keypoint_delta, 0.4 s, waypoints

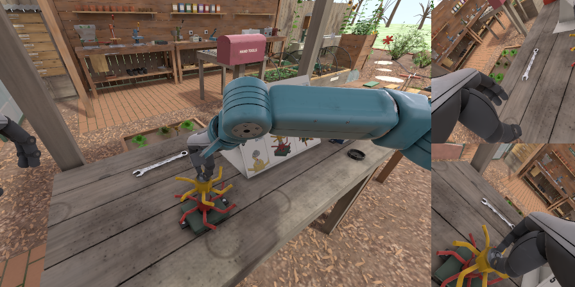R -30 303 312, 0 100 -1, -58 1 81, 4, tips 15 33 124, 16 61 125, 7 44 63. L -315 198 202, 0 100 0, 6 0 -100, 49, tips 15 -15 124, 21 -78 125, 4 -79 125. Base. Head -4 35. Camera 460, 0 57 82, 100 0 0

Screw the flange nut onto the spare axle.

R501504501481500501519500499t503512496i501490497m500501499 L500500501500500495499500504t500500500m500500500
